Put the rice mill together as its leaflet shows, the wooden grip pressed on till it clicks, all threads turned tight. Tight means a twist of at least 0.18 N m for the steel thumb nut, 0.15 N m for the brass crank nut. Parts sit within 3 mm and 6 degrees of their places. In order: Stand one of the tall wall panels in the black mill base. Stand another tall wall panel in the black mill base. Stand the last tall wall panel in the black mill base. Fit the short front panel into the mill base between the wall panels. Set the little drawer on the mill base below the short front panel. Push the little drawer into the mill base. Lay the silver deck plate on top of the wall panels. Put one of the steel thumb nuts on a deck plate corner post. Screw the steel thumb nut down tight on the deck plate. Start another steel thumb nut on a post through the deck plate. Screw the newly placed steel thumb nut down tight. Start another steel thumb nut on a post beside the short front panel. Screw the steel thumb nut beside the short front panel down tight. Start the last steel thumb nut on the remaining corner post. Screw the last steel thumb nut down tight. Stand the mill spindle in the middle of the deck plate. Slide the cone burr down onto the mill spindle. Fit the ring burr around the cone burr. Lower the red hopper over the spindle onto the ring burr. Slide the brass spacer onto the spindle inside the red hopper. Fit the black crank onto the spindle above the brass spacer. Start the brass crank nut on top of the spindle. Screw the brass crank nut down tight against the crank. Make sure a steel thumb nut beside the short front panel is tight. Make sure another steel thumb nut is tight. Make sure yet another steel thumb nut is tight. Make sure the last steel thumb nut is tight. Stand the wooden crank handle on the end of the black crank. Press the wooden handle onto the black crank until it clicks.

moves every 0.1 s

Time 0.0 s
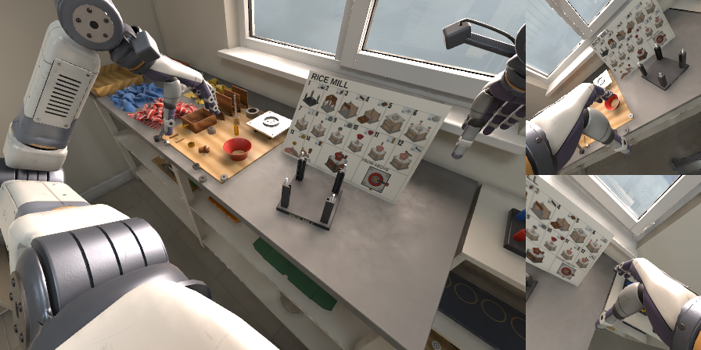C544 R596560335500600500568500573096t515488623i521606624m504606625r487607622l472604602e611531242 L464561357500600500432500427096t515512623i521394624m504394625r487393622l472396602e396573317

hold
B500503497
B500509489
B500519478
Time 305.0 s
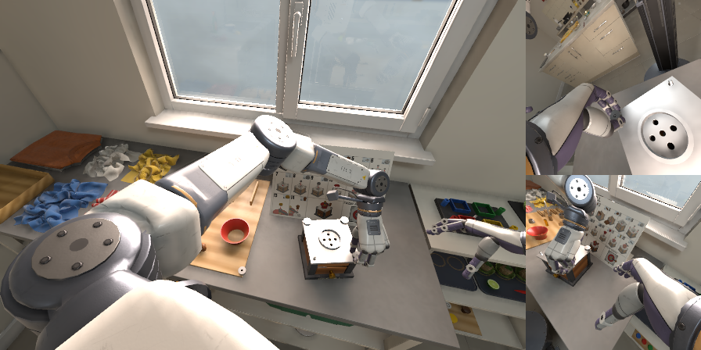C544 R619633317457590493483500599096t515488623i521606624m504606625r487607622l472604602e612597224 L571656327500600500496500600013t524466624i524437624m504438625r491460558l479460553e503570343

L500500499500498500500t500502500i500497500m500497500
L500500500500495500500t500504500i500495500m500495500
L500500500500481500500t495508500i500493500m501493500r500500502l500500502
L501500500500466500500t492509500i500497501m502495500l500500503
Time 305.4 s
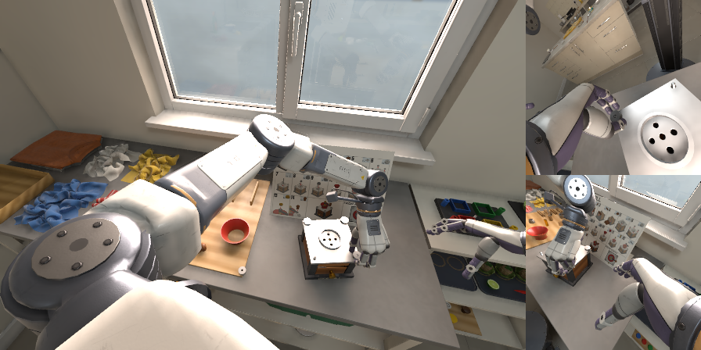C544 R619633317457590493483500599096t515488623i521606624m504606625r487607622l472604602e612597224 L571656327500600500487500599024t523471624i524432625m504433625r491460560l479460554e501569344

L500500500500456500500t492505500r500500502l500500503e468483517
L499499500500454500500t496501500r500500502l500500503
L499499500500454500500t498499500r500500502
L500499499500457499500r500500502
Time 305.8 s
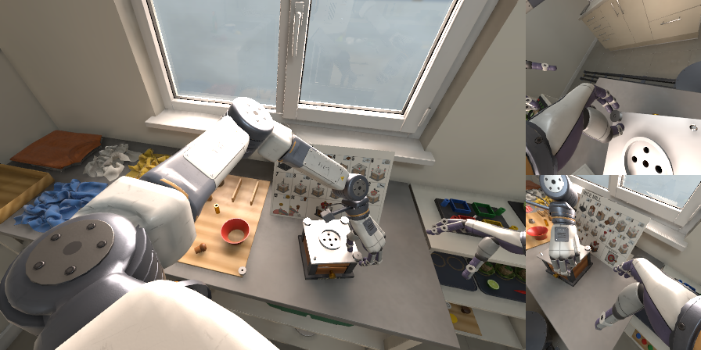C544 R619633317457590493483500599096t515488623i521606624m504606625r487607622l472604602e612597224 L571656327499600500434499575030t516476624i524431626m506430625r491460563l478460558e491562349

L500499500500471499500i500499500r500500502l500500501
hold
Lr499499502l501501501
hold
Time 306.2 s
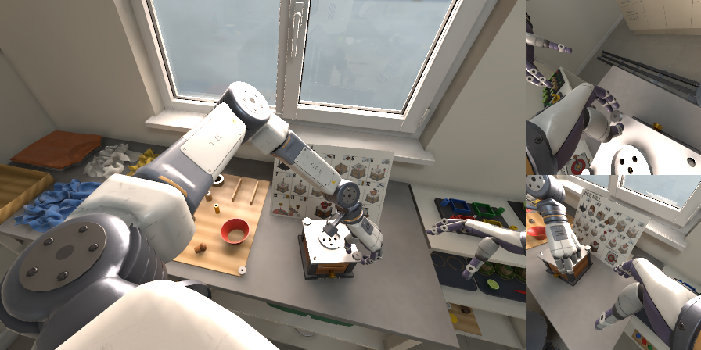C544 R619633317457590493483500599096t515488623i521606624m504606625r487607622l472604602e612597224 L571656327500600500417500556030t515476624i524430626m506430625r490460565l478460559e490556350

hold
hold
Lt500496500i500506500m501504500
L501501499500501500500
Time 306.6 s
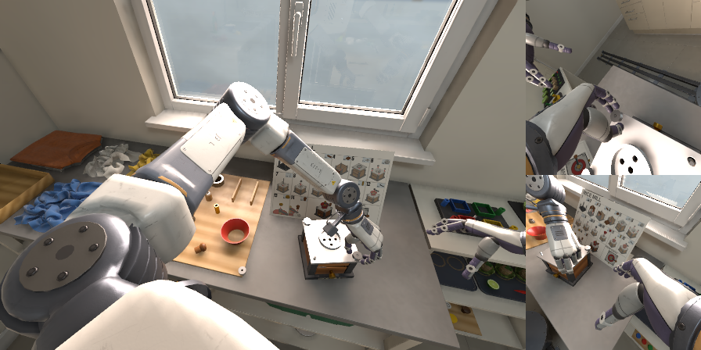C544 R619633317457590493483500599096t515488623i521606624m504606625r487607622l472604602e612597224 L571656327500600500417500556026t515474624i524433626m506432625r490460566l479461560e490556350

L500501499500502500500t500496500i500506499m500504500
L500500500500503500500t500497500i500504499m500504500
L500500501500503500500t500499500i500503500m500504500
Lt501486496i498507498m500506498r500500499l500500499
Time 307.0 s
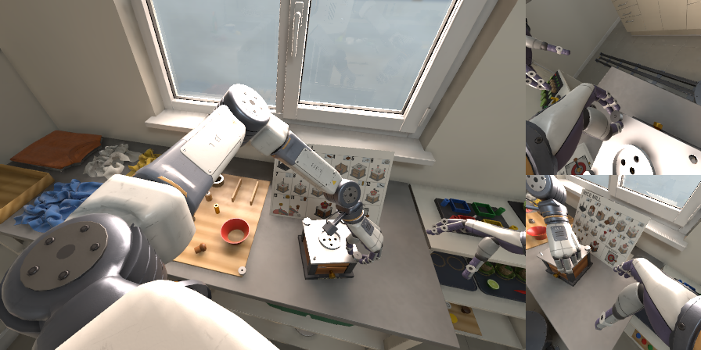C544 R619633317457590493483500599096t515488623i521606624m504606625r487607622l472604602e612597224 L571656327500600500419500559020t515472624i524437625m507436625r490460566l479461560e490557350

L500500500500502500500t503471489i497515495m499512494r500500497l500500497
L500500500500505500500t504464484i497518493m499516492l501500497
L500500500500520500500t504467485m499514493r500500497
L500499500500532500500t503470487i497517494r500500497l501499497
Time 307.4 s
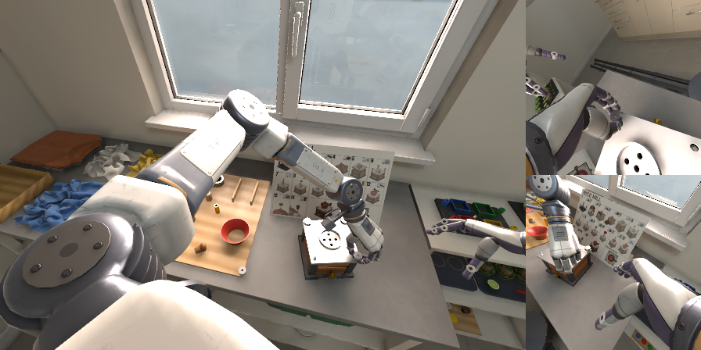C544 R619633317457590493483500599096t515488623i521606624m504606625r487607622l472604602e612597224 L571656327500600500425500566015t516468623i524438625m506437624r490460563l479461557e490560350

L500499500500528500500t501477491i497514495m500511495
L500499499500514500500t499478492m501511496r500500497l500500498
Lt496478492m501510496r500499497l500500498
Lt495477491l500500498
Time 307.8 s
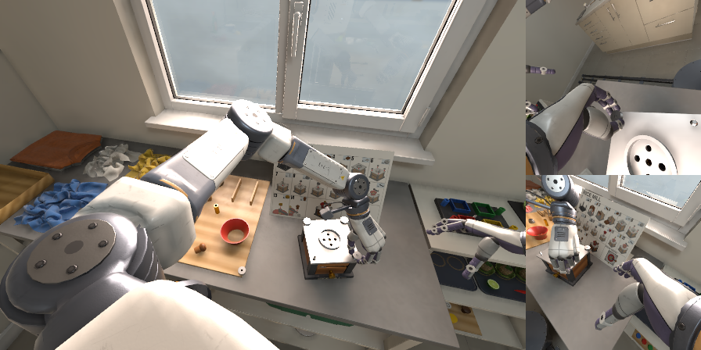C544 R619633317457590493483500599096t515488623i521606624m504606625r487607622l472604602e612597224 L571656327500600500444500583015t520469624i524438625m506438624r490459559l479460553e491564349

Lt495478491i498513495m500509496r500499497l500499498
L500500500500512500500t495481493i498511496m500508497r500499498
L501500501500532500500t495482494i498510497l500499499
L501500501500538500500t494482494r500499499l500499499
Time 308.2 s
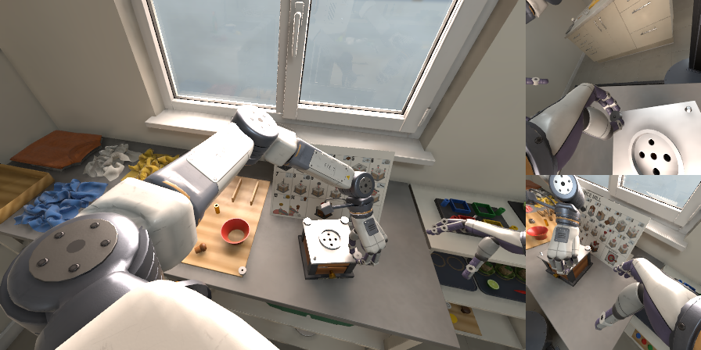C544 R619632317457590493483500599096t515488623i521606624m504606625r487607622l472604602e612597224 L571656327500600500465500594015t520468624i523438625m506438624r490458557l478459552e495566348

L501500501500526500500i499511497r500499499
Lt491483494i499512496
Lt489483494i499511496m500507497r499499499
Lt488485494i498509497m500506497
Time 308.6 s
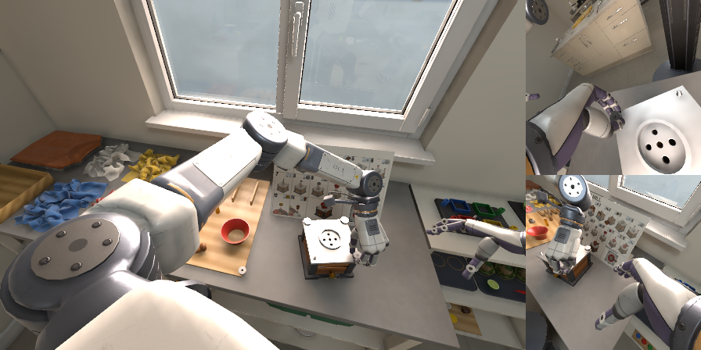C544 R619632317457590493483500599096t515488623i521606624m504606625r487607622l472604602e612597224 L571656327500600500479500598013t521467624i524440625m506438624r490457556l478459551e499569345

L501500501501503500500t487486495i498507498m500506498
L502500501501518500500
L502500501501531500500t488484494i499508497m501509497
L503500501500528500500
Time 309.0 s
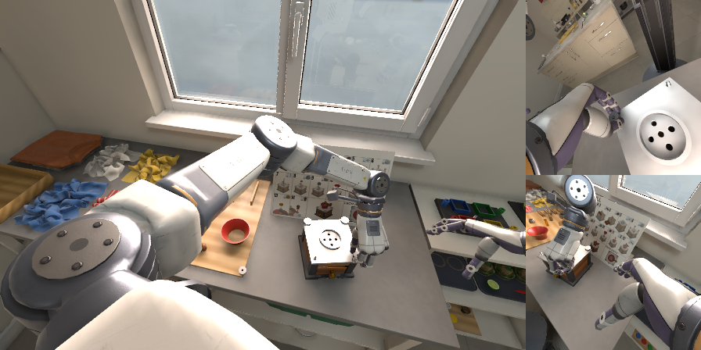C544 R619632317457590493483500599096t515488623i521606624m504606625r487607622l472604602e613597224 L570656327500600500504500600012t520466623i524442624m506436625r489457556l478458551e504570343

Lt488487495i499505498
Lt488489495i499503499
L505499500t489490496m500509496
Lt489491496
hold
Lt494495498i500502499m500505498
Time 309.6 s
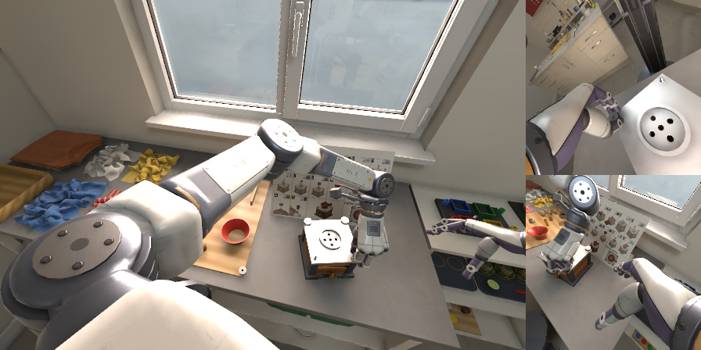C544 R619632317457590493483500599096t515488623i521606624m504606625r487607622l472604602e613597224 L570656327500600500510500599012t521466623i524442624m507436625r489457556l478458551e507570341

L506499500500499500500t500499500i500499500m499500500
L506499500500498500500t500502500i500498500m500498500
Lt498504500i500496500m500496500
L504500500501488499500t495507500i500493500m500494500r500501502l500501501
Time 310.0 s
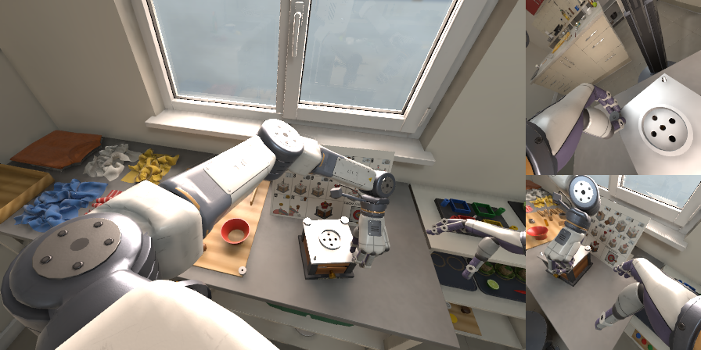C544 R619632317457590493483500599096t515488623i521606624m504606625r487607622l472604602e612597224 L571656327499600500509501600015t524467623i524439625m507435625r489457556l478458551e507571340

L502500500501470499500t492508501i500491501m500496500r501503503l501503503
L500500501500454500500t492507501i499492501r500502506l501502505
L498499501500448500500t495503501i499496501r500501504l501501503
L498499501500446500500t499500500i499500500l500500502e464479518
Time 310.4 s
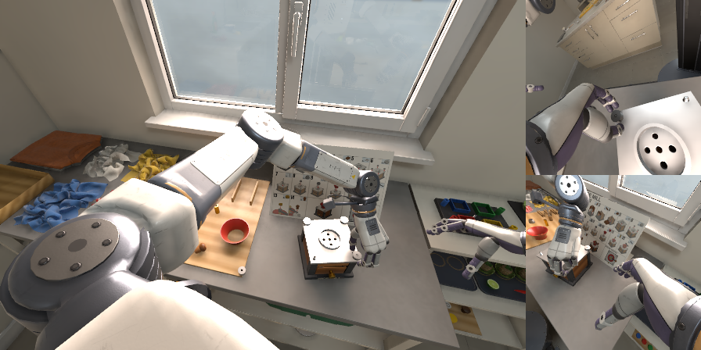C544 R619633317457590493483500599096t515488623i521606624m504606625r487607622l472604602e612597224 L571656327499600501460499592032t515477624i523429626m507430625r490460561l479461555e495567347

L499500499500446499500i500502500r500500502l500500502
L500500499499457499500
L501499499499476499500r500500502l501500502
Lr500500502l501500502
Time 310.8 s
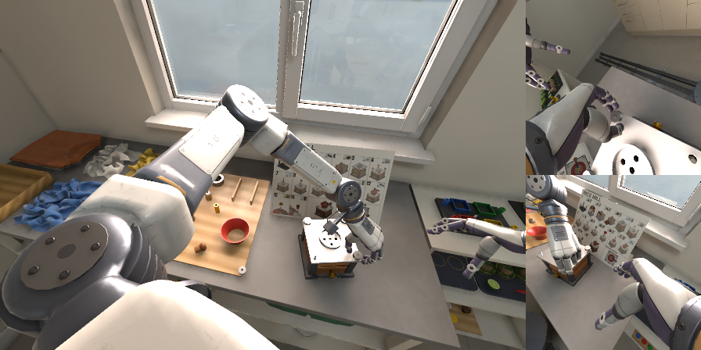C544 R619632317457590493483500599096t515488623i521606624m504606625r487607622l472604602e612597224 L571655327500600500418500557030t515476624i523431626m507430625r490460563l478461557e489557351

Lr500500502
Lr500500502l500500502
Ll500500501
Lr500500501
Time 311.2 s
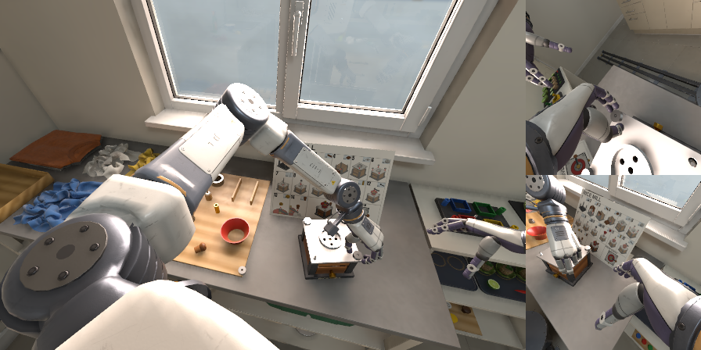C544 R619632317457590493483500599096t515488623i521606624m504606625r487607622l472604602e612597224 L571655327500600500417500556030t515476624i523431626m507430625r490460565l478461560e489557350

Lt500496500i500505500m499505500
L500500500500501500500
L500500501500502500500i500506500m500505500
L500500501500503500500t500497500m500505500
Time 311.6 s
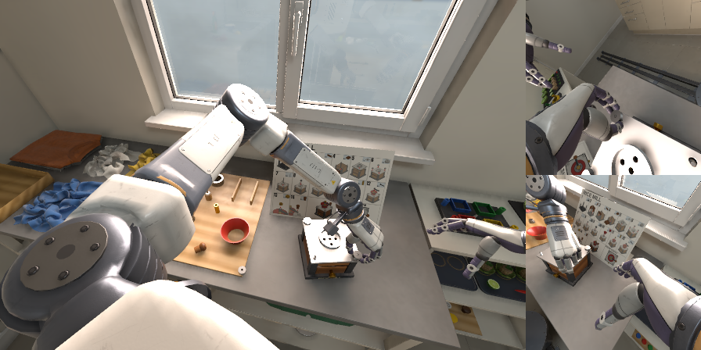C544 R619632317457590493483500599096t515488623i521606624m504606625r487607622l472604602e612597224 L571655327500600500418500557022t515472624i523435626m506435625r490460566l478461560e489557351

Lt500497500i500501499
L500500501500502500500t500499500
L500500501500509500500t501485496i499511497m500507497r500500499l500500499
L501500501500521500500t503471488i498518494m499514493r500500497l501500497
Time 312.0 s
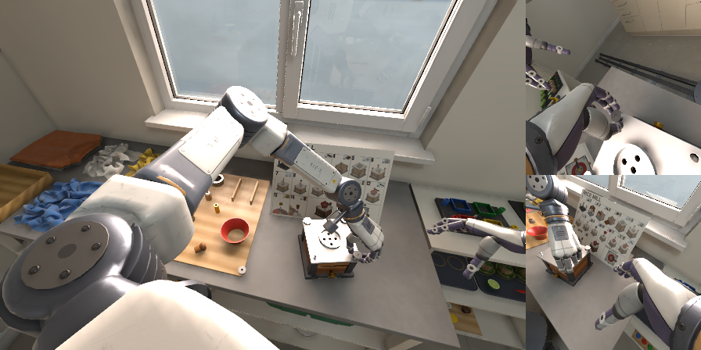C544 R619632317457590493483500599096t515488623i521606624m504606625r487607622l472604602e612597224 L571655327500600500421500561018t516470624i524436625m506438625r490460566l478461559e489559351

L501500500500531500500t502474490i498517495m499512494
L501500500500536500500t501476491r500500497l501499497
L501500499500530500500t499478492m500510496r500500497l501499497
L500500499500517500500t496478492
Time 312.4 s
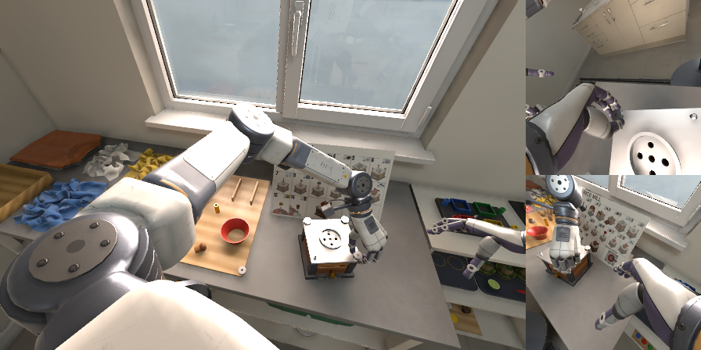C544 R619632317457590493483500599096t515488623i521606624m504606625r487607622l472604602e612597223 L571656327500600500452500588014t521468624i525437626m505441624r490460562l479460556e493567348

Lt494478492m501508497r500500497l500500498
Lt492480492i497514495m501506497l500500498
Lt491483494i497512496m501504498r500499497l500500498
L499500499500503500500t489488496i498510497m501502498l500499498
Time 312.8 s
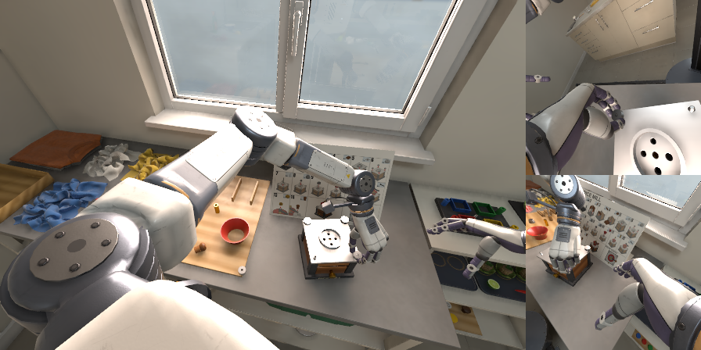C544 R619632317457590493483500599096t515488623i521606624m504606625r487607622l472604602e612597224 L571655327500600500456500590014t522468624i525436626m505441624r490460559l479460553e494567348

L499500499500514500500t488489497m501502499r500499498
L499500498500524500500t489490497i498510498r500499499
L499500498500522500500i498511497l500499499
Lt498491497i498509498m501501499r499499499
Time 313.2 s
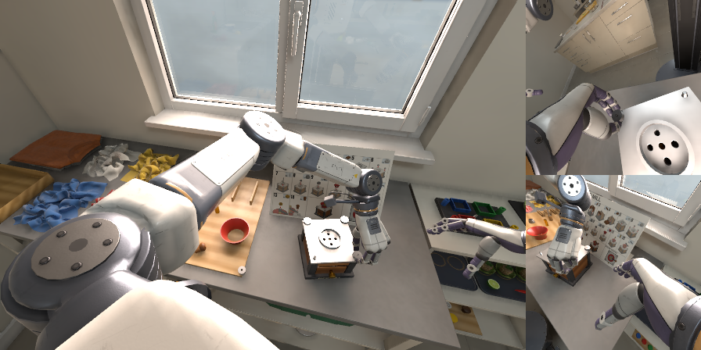C544 R618632317457590493483500599096t515488623i521606624m504606625r487607622l472604602e612597224 L571655327500600500476500597016t512470624i524437626m506441625r490458557l478459551e498569345

Lt500492498i499507498m501500500r499499499
Lt501494498i499506498m501499500r500499499
Li499507498
Lt500497499i500504499
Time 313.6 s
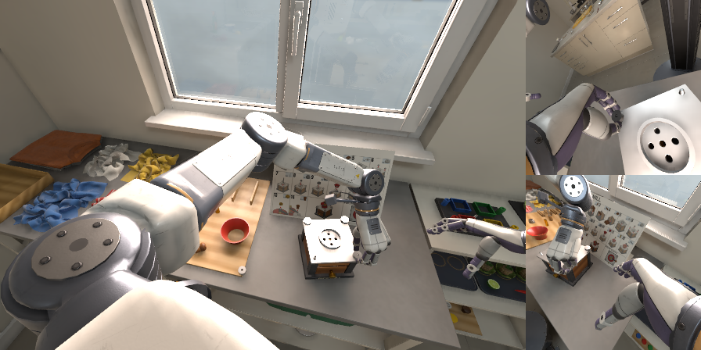C544 R619632317457590493483500599096t515488623i521606624m504606625r487607622l472604602e612597224 L572655327501600500479501598017t512470624i524437626m507439625r490458556l478458551e499569345

L499500501501501501500t500499500i500500501m500501500
Lt500502500i500498500m500499500r499500500
Lt500504500i500496500m500496500
L499493500500499500500t501510500i500489499m500489500r500501502l500501501
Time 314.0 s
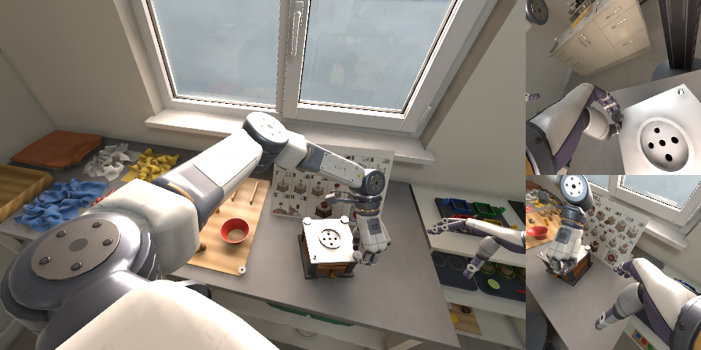C544 R619632317457590493483500599096t515488623i521606624m504606625r487607622l472604602e612597224 L571655327500600500480500598022t512472624i524434626m507437625r490457556l478459551e500569345

L499481500i500489499m499486500r501503503l501503503e497483504
L493468500500498500500t502506500i500494499m499490500r500502506l501502505e486473509
L479463499500495500500m500497500r500501504
L462469498500491500500t501500500i500501500r500500503l500500502
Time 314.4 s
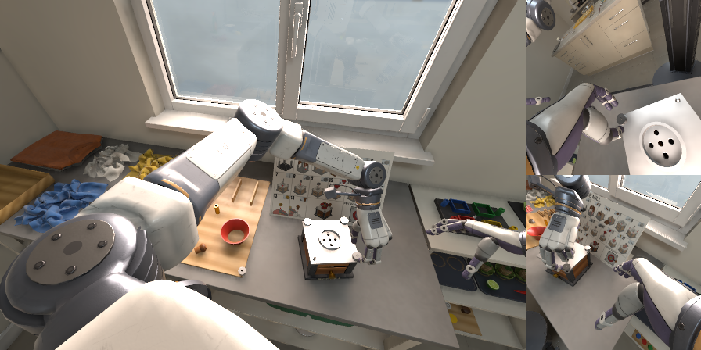C544 R618633317457590493483500599096t515488623i521606624m504606625r487607622l472604602e612598224 L568647327500600501477499597041t514481624i524425625m506424625r490460561l479461555e494562348

L448480498500487500500r500500502l500499503
L440491498499485500500r500500502l500500504
L438495497499484500500r500500502l500500503
L438496496499484500500r500500502
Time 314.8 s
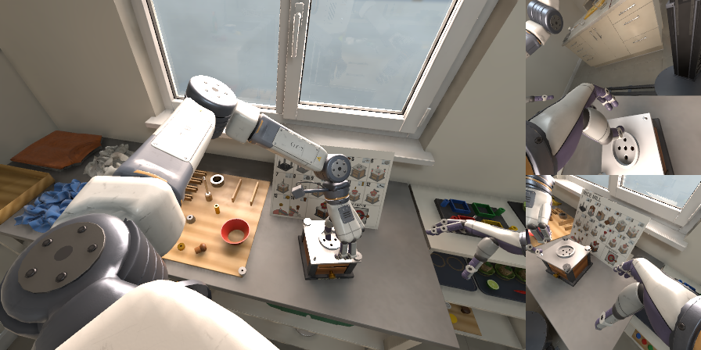C544 R619633317457590493483500599096t515488623i521606624m504606625r487607622l472604602e612598224 L550641326500600501462500592040t514481624i524425625m507425625r490460563l478461559e470554354

L440495495500485500500r500500502
L440496495500485500500l501500500e427497492
Re499504500 L441496496500485500500e422508484
L446496497499486500500e428512480
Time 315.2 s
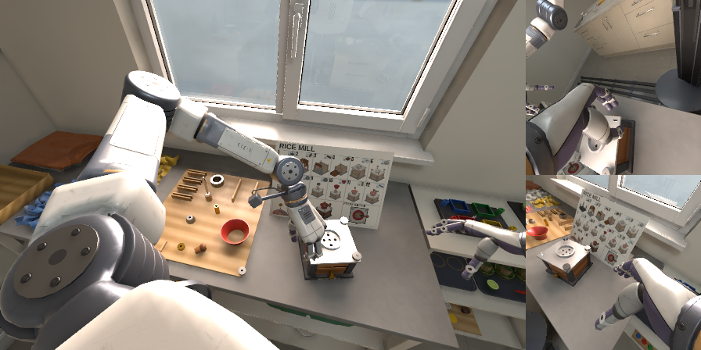C544 R619633317457590493484500599096t515488623i521606624m504606625r487607622l472604602e612598224 L524640325501600501441500581040t514481624i524426625m507425625r490460566l479461559e442552352

L457497497499489501500e444509480
L473498498500494501500e467503485
L488500499500497501500e484502494
hold
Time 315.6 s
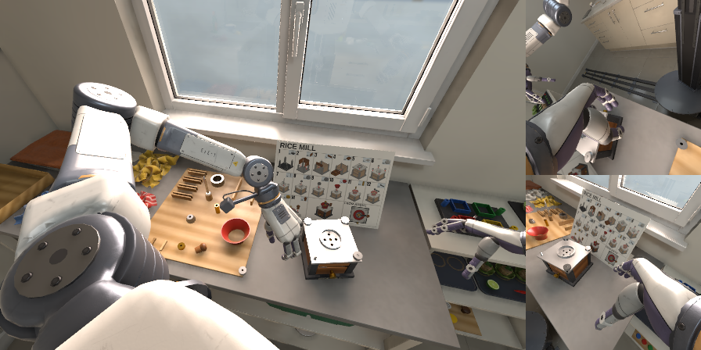C544 R619632317457590493483500599096t515488623i521606624m504606625r487607622l472604602e612598224 L512638324500600500433500574040t514481624i524426625m507425625r490460566l479461559e426554346

hold
hold
hold
hold
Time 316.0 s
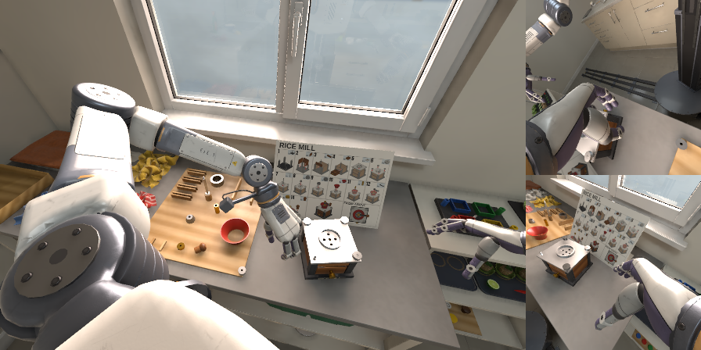C544 R619632317457590493483500599096t515488623i521606624m504606625r487607622l472604602e612598224 L512638324500600500433500574040t514481624i524426625m507425625r490460566l479461559e425554346

L500500501
hold
hold
hold
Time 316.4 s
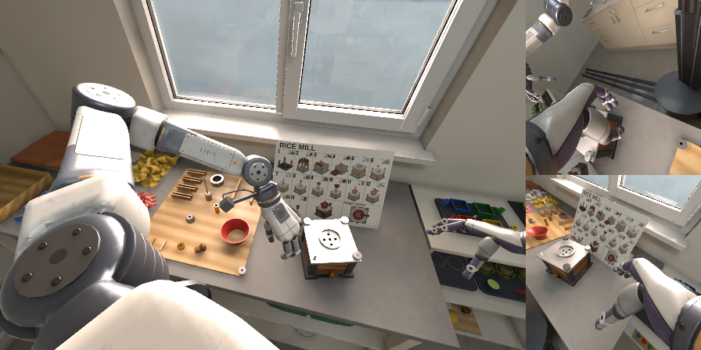C544 R619633317457590493483500599096t515488623i521606624m504606625r487607622l472604602e612598224 L512638324500600500433500574040t514481624i524426625m507425625r490460566l479461559e425554346

hold
hold
L501500499500500499500
L504499497499501497500
L507498495497501495500
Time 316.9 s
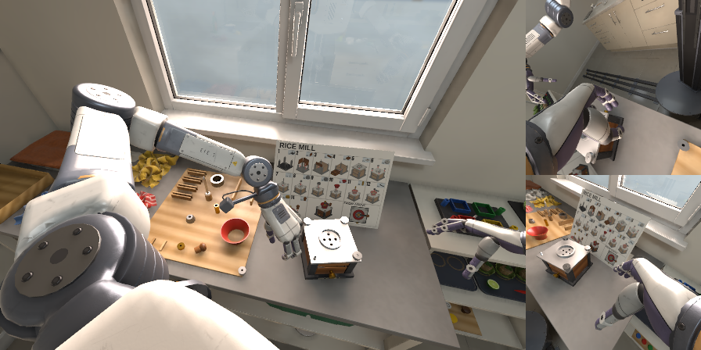C544 R619632317457590493483500599096t515488623i521606624m504606625r487607622l472604602e612598224 L513638323502600499433502575040t514481624i524426625m507425625r490460566l479461559e425554346

L510497493496501493500
L512496492496501492500
L515496490495501490500
L518494490494500488500e499511499
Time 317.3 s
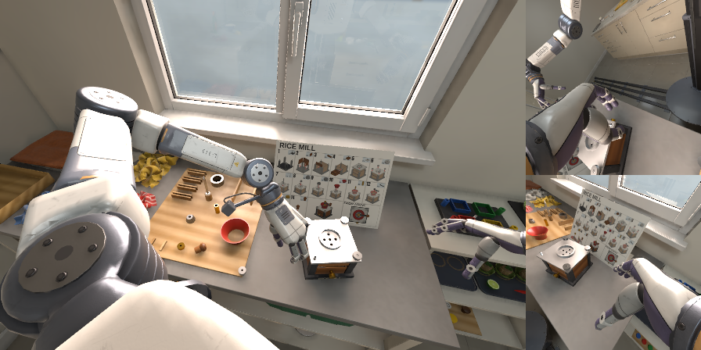C544 R619632317457590493483500599096t515488623i521606624m504606625r487607622l472604602e612598224 L518636320513599493435514575040t514481624i524426625m507425625r490460566l479461559e426556346

L520493491494499486500e498514498
L522492492494498484500e496516497
L524491494495496482500
L525491497496494482500
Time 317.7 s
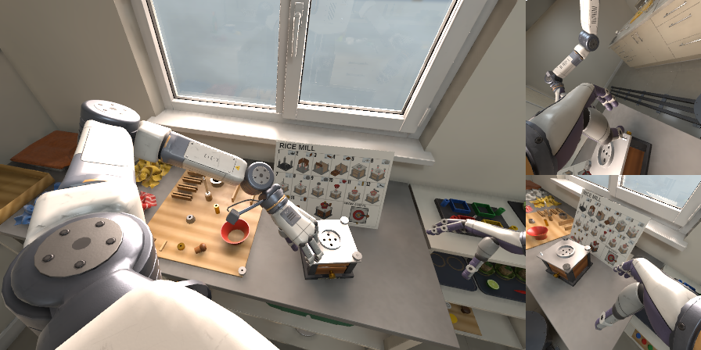C544 R619633317457590493483500599096t515488623i521606624m504606625r487607622l472604602e612598224 L526634317531594487438531572040t514481624i524426625m507425625r490460566l479461559e425561345

L525490502497492482500
L524491507498490483500
L522493512499488484500
L519496518500486485500
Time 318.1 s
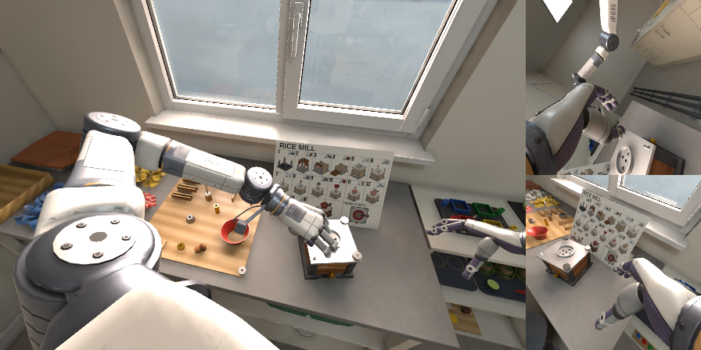C544 R619633317457590493483500599096t515488623i521606624m504606625r487607622l472604602e611598224 L538630320555583491438548562040t514481624i524426625m507425625r490460566l479461559e424567344

L516500523502483487500
L511505527503482491500e492517492
L506510529505481495500e492515492
L500515532505481498500e491514491
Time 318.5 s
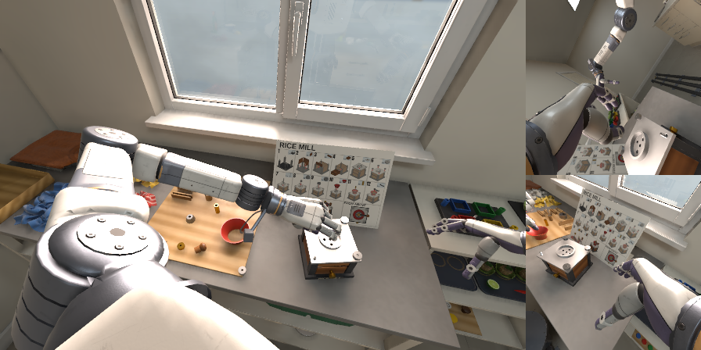C544 R619632317457590493483500599096t515488623i521606624m504606625r487607622l472604602e612598224 L542631331564577508430553548040t514481624i524426625m507425625r490460566l479461559e421573341

L493521532506481502500e489515488
L485527532506482506500e488514487
L478531528505484510500
L472535524504486513500
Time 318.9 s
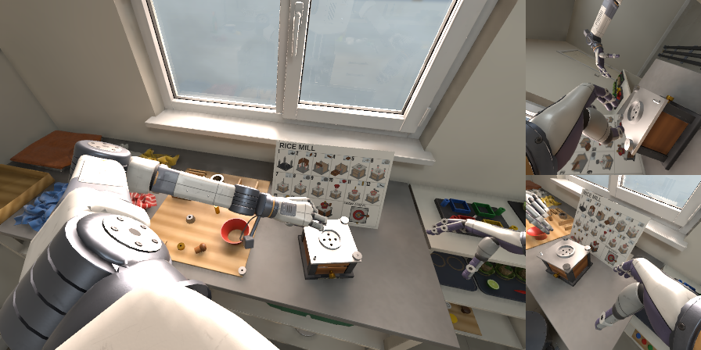C544 R619633317457590493483500599096t515488623i521606624m504606625r487607622l472604602e612598224 L535642343553581527416543534040t514481624i524426625m507425625r490460566l479461559e417578336

L468536518503488515500e486511485
L464538513502491517500e485511484
L460538505499495518500e485509484
L458536500498498518500e486505486
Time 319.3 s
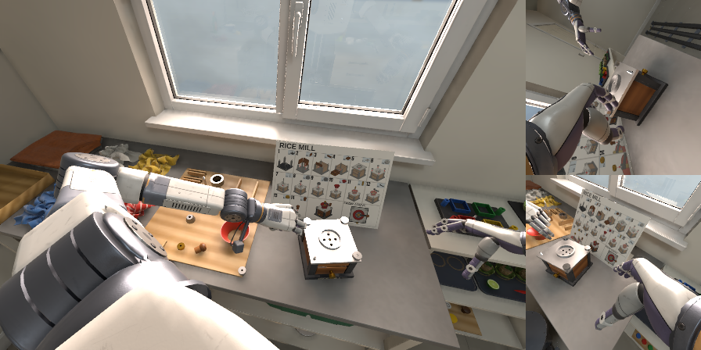C544 R619633317457590493483500599096t515488623i521606624m504606625r487607622l472604602e612598224 L522655348533588533407526525040t514481624i524426625m507425625r490460566l479461559e412582331

L458533494496501517500e486504486
L459529490495503516500e487503486
L461524486494505514500e487501487
L463521483493506512500e488499488
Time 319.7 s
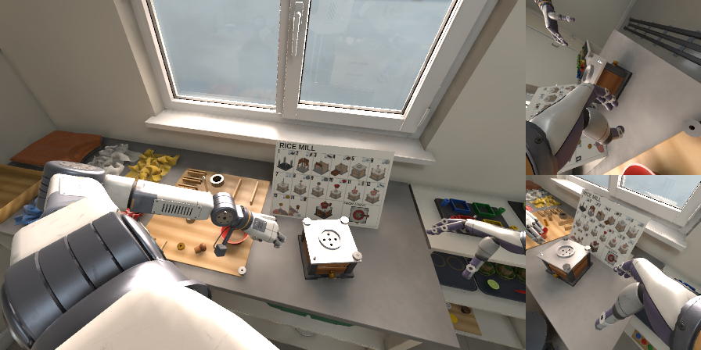C544 R619632317457590493483500599096t515488623i521606624m504606625r487607622l472604602e612598224 L506667344515595527404507527040t514481624i524426625m507425625r490460566l479461559e406583326

L466517482493507510500e489499489
L469512481493508508500e490498490
L473509481492508506500e490498490
L477506482492508504500e492497492
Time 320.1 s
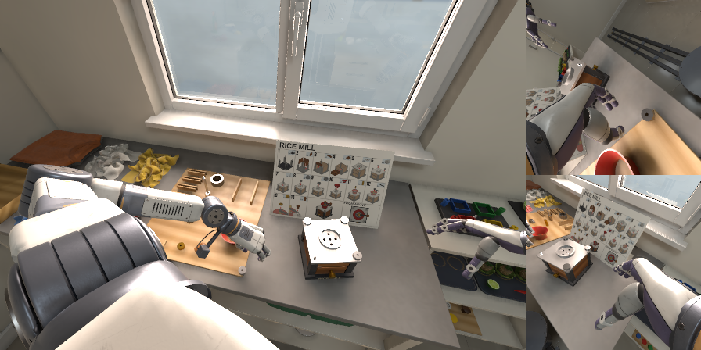C544 R619632317457590493483500599096t515488623i521606624m504606625r487607622l472604602e612598224 L492672336505599515407499537040t514481624i524426625m507425625r490460566l479461559e402581322

L480504484493507503500e492497492
L483502485494506501500e493497493
L486500487494505501500e494497494
L489499489495505500500e496497496
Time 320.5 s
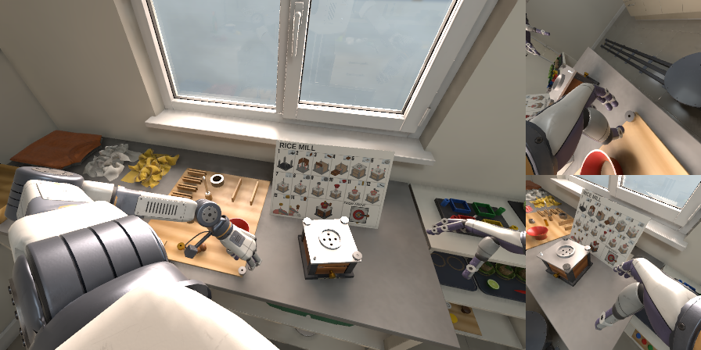C544 R619632317457590493483500599096t515488623i521606624m504606625r487607622l472604602e612598224 L486673330504600506410501544040t514481624i524426625m507425625r490460566l479461559e399580319

L492499492496504500500e497498497
L494500494497503500500e497499497
L496500497
L498500498
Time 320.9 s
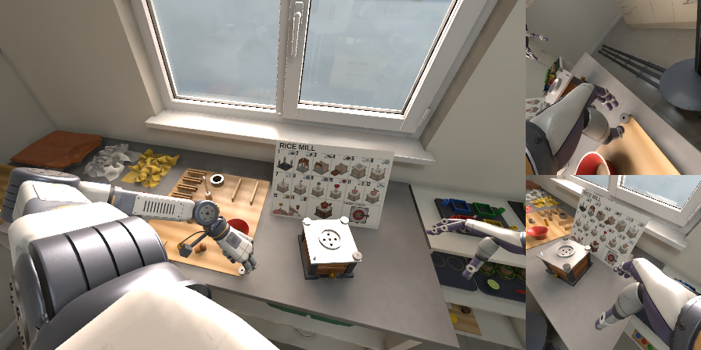C544 R619633317457590493483500599096t515488623i521606624m504606625r487607622l472604602e612598224 L484673328505600503412503548040t514481624i524426625m507425625r490460566l479461559e398580318

hold
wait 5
L501500500
hold
hold
